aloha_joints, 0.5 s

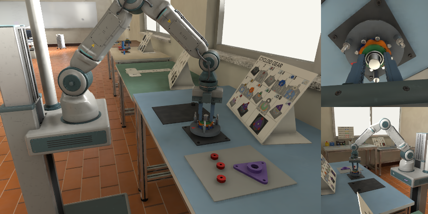R joints 11 34 -15 101 12 46 -92, 541 -197 73, 1 0 -100, 87 -50 0, 31. Torso joints 487. Base. Camera 150 -956 441, 24 90 -36, 96 -26 -1
[0.200, 0.599, -0.257, 1.755, 0.209, 0.811, -1.609, 0.28, 0.487, 0.000, 0.000, 0.000]

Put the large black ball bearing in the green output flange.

[0.201, 0.600, -0.256, 1.759, 0.210, 0.803, -1.610, 0.43, 0.486, 0.000, 0.000, 0.000]
